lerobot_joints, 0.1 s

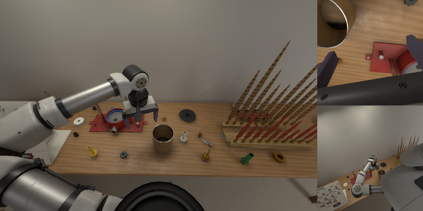R joints -78 100 79 129 75 92 109, 595 78 174, 1 0 -100, -33 94 0, 110. Torso joints 604. Base. Camera 251 1 618, 71 1 -70, 1 -100 0
{"j1.pos": -78.4, "j2.pos": 100.1, "j3.pos": 78.8, "j4.pos": 128.9, "j5.pos": 75.4, "j6.pos": 92.1, "j7.pos": 108.6, "grip.pos": 100, "t1.pos": 603.6, "forward.pos": 0.0, "left.pos": 0.0, "turn_left.pos": 0.0}

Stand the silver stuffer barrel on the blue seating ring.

{"j1.pos": -71.9, "j2.pos": 101.3, "j3.pos": 80.6, "j4.pos": 132.1, "j5.pos": 75.6, "j6.pos": 88.9, "j7.pos": 93.5, "grip.pos": 100, "t1.pos": 603.6, "forward.pos": -0.2, "left.pos": -0.1, "turn_left.pos": 0.0}
